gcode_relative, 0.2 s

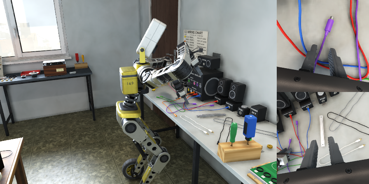R 373 -219 339, 57 0 -82, 0 -100 0, 23. L 412 56 23, 46 -9 -88, -19 -98 0, 26. Base. Camera -253 -1503 698, 16 93 -33, 98 -18 -4

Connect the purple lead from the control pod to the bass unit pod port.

T2 G91 G1 X-5.7 Y0.4 Z20.3
